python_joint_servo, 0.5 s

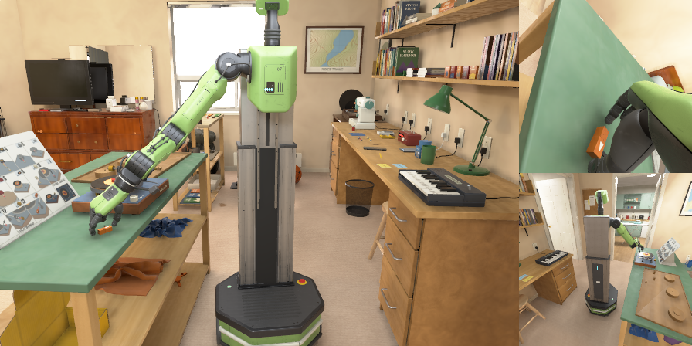R joints 9 40 77 -73 32, 434 -567 19, -34 -29 -90, 73 -68 -5, 35, tips 14 14 125, 15 84 125, 7 44 73, -10 41 65. Torso joints 747. Base. Camera 1494 -215 475, -96 11 -27, 11 99 0
arm.servo_j([0.149, 0.700, 1.337, -1.279, 0.556])
arm.gripper.move(0.035)
arm.move_thumb(0.014, 0.014, 0.125)
arm.move_index(0.015, 0.084, 0.125)
arm.move_middle(0.007, 0.044, 0.073)
arm.move_ring(-0.010, 0.041, 0.065)
torso.move(0.747)
base.move(0.000, 0.000, 0.000)

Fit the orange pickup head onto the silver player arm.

arm.servo_j([0.230, 0.740, 1.458, -1.529, 0.563])
arm.gripper.move(0.033)
arm.move_thumb(0.015, 0.014, 0.125)
arm.move_index(0.015, 0.080, 0.125)
arm.move_middle(0.007, 0.044, 0.074)
arm.move_ring(-0.010, 0.040, 0.066)
